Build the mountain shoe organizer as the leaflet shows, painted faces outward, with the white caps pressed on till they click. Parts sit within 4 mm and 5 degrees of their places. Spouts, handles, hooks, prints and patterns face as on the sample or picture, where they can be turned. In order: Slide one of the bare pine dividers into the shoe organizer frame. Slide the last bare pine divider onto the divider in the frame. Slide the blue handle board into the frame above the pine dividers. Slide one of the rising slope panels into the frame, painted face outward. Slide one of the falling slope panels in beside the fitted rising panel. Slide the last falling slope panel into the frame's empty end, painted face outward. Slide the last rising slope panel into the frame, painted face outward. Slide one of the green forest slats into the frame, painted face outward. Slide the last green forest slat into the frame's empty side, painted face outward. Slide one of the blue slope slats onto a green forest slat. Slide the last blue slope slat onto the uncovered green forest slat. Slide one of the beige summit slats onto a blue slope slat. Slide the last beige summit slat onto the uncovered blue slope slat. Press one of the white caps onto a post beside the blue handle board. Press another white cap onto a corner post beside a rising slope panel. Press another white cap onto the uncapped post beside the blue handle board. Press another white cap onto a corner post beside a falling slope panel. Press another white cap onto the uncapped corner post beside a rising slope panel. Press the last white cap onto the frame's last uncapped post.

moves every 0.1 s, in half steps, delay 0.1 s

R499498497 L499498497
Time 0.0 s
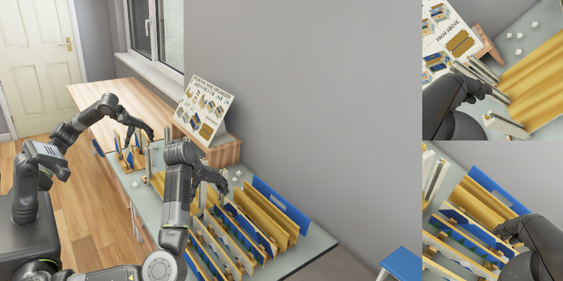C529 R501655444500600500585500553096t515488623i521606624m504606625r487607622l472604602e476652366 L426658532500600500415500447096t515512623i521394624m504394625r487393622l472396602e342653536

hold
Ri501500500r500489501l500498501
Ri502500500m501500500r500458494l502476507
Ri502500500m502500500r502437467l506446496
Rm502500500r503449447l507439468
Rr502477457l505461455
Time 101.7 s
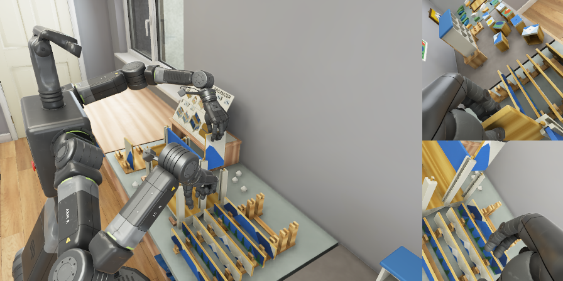C529 R493634412500600501547499588036t515522624i524572626m506572625r490540566l479539559e438629346 L506631497503600500448502585003t515464624i524446625m505446625r490460562l481465558e424588550

L497542501
L497536501
L497542501
L497560501
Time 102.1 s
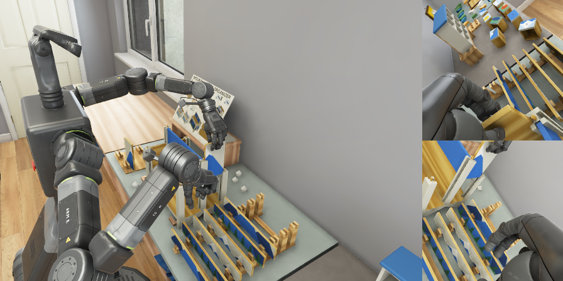C529 R493634412500600501547499588036t515522624i524572626m506572625r490540566l479539559e438629346 L506641497503600499448502585003t515464624i524446625m505446625r490460562l481465558e425594552

L496580502e502540504
L498594503e504544500
L499594502
L497594501
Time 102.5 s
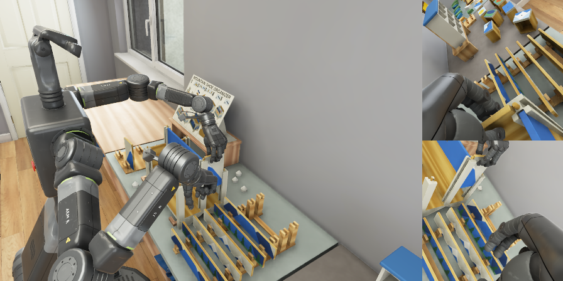C529 R493634412500600501547499588036t515522624i524572626m506572625r490540566l479539559e438629346 L506656497503600499448502585003t515464624i524446625m505446625r490460562l481465558e425602553

L497592501e501572494
L497580501e500572493
L497564501e499566490
L497542501e501540491
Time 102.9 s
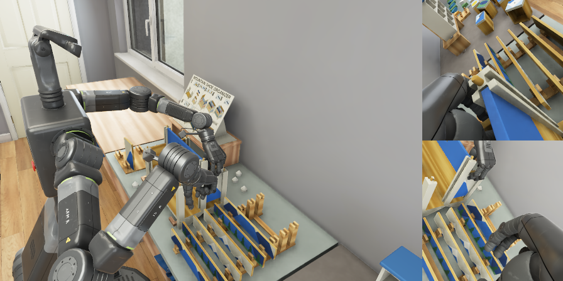C529 R493634412500600501547499588036t515522624i524572626m506572625r490540566l479539559e438629346 L506674497503600499448502585003t515464624i524446625m505446625r490460562l481465558e425614553

L497524501
hold
L497500501
hold
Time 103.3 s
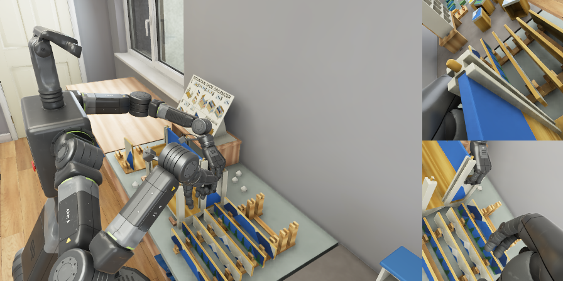C529 R493634412500600501547499588036t515522624i524572626m506572625r490540566l479539559e438630346 L506678497503600499448502585003t515464624i524446625m505446625r490460562l481465558e425620552

hold
L499498502t502484494i498508497m500508496l500500501
L499500502t500495499i500502499m500502499l500500501
Lt500501500i500499500m500499500l501500500
Lt500501500i500499500m500499500l501500500
Lt500501500i500498500m500498500
